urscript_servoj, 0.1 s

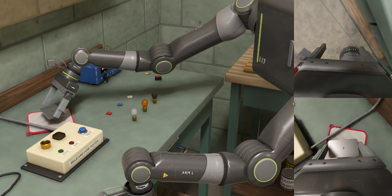R joints 52 26 46 36 -64 -23, 791 -355 951, 59 16 -79, 26 -96 0, 99. L joints 44 9 59 11 -102 6, 642 234 851, 0 0 -100, 0 -100 0, 110. Torso joints 755. Camera 837 962 1576, -26 -87 -42, -95 30 -2
servoj([0.9010, 0.4534, 0.8036, 0.6245, -1.1210, -0.4052]) # right
rq_move(26) # right
servoj([0.7702, 0.1576, 1.0254, 0.1854, -1.7745, 0.1043]) # left
rq_move(0) # left
set_torso([0.755])

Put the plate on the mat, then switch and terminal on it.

servoj([0.9015, 0.4535, 0.8012, 0.6254, -1.1204, -0.4074]) # right
rq_move(53) # right
servoj([0.7677, 0.1567, 1.0292, 0.1848, -1.7757, 0.1046]) # left
